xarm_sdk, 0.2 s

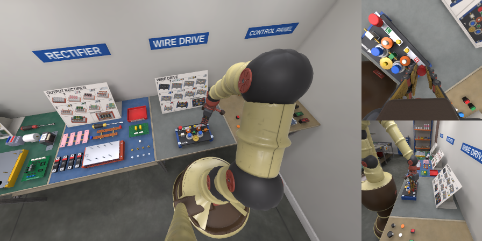R 437 -103 971, 0 0 -100, 76 -65 0, 25. Base. Camera 41 175 1730, 50 -12 -86, -23 -97 0
arm.set_servo_cartesian([436.7, -102.9, 970.6, 180.0, -0.1, 49.2])
arm.set_gripper_position(159)
base.move(0.0, 0.0, 0.0)

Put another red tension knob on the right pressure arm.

arm.set_servo_cartesian([437.0, -102.6, 965.1, 179.9, -0.1, 49.2])
arm.set_gripper_position(103)
base.move(0.1, 0.0, 0.0)
